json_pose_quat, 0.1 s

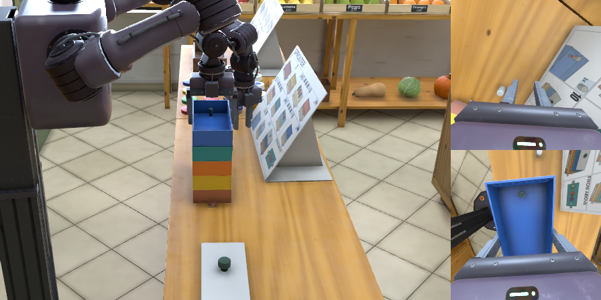R 394 19 197, 0 0 -100, 99 -15 0, 99. L 537 272 57, 0 0 -100, 96 26 0, 33. Base. Camera 137 -1403 840, 18 87 -45, 98 -20 2
{"right": {"position": [0.394, 0.019, 0.197], "rotation": [0.002, 0.759, 0.651, 0.000], "gripper": 0.099}, "left": {"position": [0.537, 0.272, 0.057], "rotation": [0.001, 0.607, 0.795, 0.001], "gripper": 0.033}, "base": [0.000, 0.000, 0.000]}

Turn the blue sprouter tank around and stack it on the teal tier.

{"right": {"position": [0.394, 0.019, 0.195], "gripper": 0.110}, "left": {"position": [0.536, 0.271, 0.057]}}
